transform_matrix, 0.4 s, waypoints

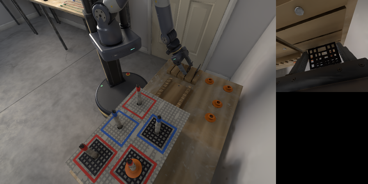R 467 307 54, 62 27 -74, -39 92 1, 78. Base. Camera 850 -227 609, -56 27 -79, 50 86 -6
matrix: -0.679 -0.393 0.620 0.467 -0.286 0.920 0.269 0.307 -0.676 0.005 -0.737 0.054; gripper: 0.078
base: 0.000 0.000 0.000

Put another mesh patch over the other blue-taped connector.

matrix: -0.677 -0.393 0.622 0.467 -0.285 0.920 0.270 0.307 -0.678 0.006 -0.735 0.094; gripper: 0.072
